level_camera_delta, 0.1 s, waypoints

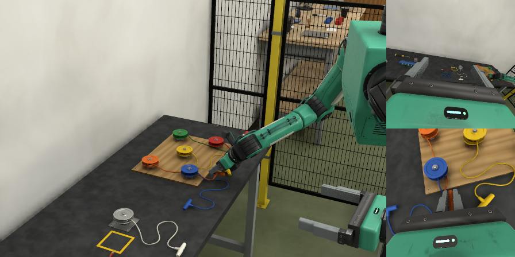R 97 972 1686, -61 71 35, 50 0 87, 13. L 242 517 765, -84 7 54, 53 -7 84, 110. Base. Camera 1020, 1 42 91, 100 -2 0

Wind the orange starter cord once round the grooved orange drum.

R503509497500499500487 L500500501500500500500 B500500500
